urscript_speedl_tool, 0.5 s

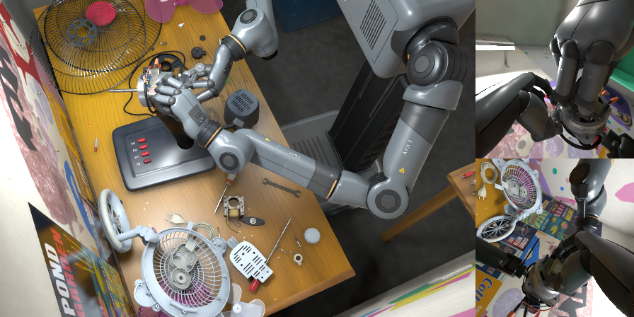R -94 976 579, -95 28 -12, 12 1 -99, 29, tips 16 24 123, 26 70 125, 6 70 126, -14 43 57. L -146 943 536, -83 38 41, 21 89 -40, 4, tips 17 -32 108, 25 -61 109, 6 -44 75, -13 -41 66. Base. Camera 1384, 3 93 38, 100 -4 0

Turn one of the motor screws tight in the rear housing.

speedl(in_tool([0.000, 0.000, 0.000, 0.00, 0.00, 0.00]), a=5) # right
rq_move(217) # right
set_thumb([0.000, 0.000, 0.000]) # right
set_index([0.000, 0.000, 0.000]) # right
set_middle([0.000, 0.000, 0.000]) # right
set_ring([0.000, 0.000, 0.000]) # right
speedl(in_tool([-0.003, 0.007, -0.002, 0.00, 0.00, 0.00]), a=5) # left
rq_move(244) # left
set_thumb([0.000, 0.000, 0.000]) # left
set_index([0.000, 0.000, 0.000]) # left
set_middle([0.000, 0.000, 0.000]) # left
set_ring([0.000, 0.000, 0.000]) # left
set_base([0.000, 0.000, 0.000])
